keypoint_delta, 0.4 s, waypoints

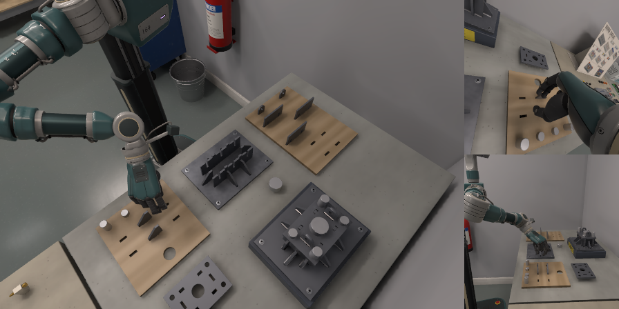R -212 687 290, 5 100 -7, 22 -8 -97, 25, tips 15 27 124, 24 67 125, 7 67 126, -10 40 66, -21 39 60. Base. Camera 1641, -2 84 53, 100 2 0

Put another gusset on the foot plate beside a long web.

R422518452525493532563493539t500499500i500500500m500500500r500500499l500500500 B500500500
